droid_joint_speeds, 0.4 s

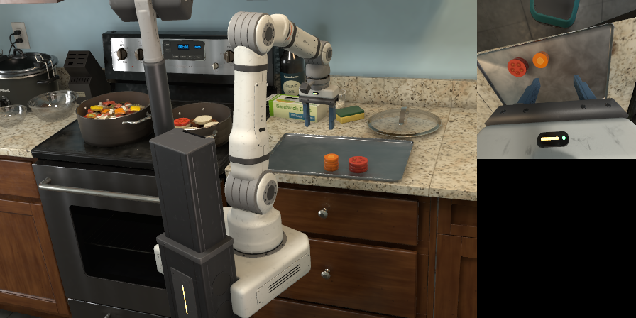R joints -11 4 116 1 61 -6, 457 81 139, -1 1 -100, -28 96 1, 68. Torso joints 461. Base. Camera -996 -1084 923, 62 66 -43, 69 -71 -10

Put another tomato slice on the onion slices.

[0.52, 0.16, 0.02, -0.01, -0.19, -0.53, 0.38, 0.000, 0.000, 0.000, 0.000]
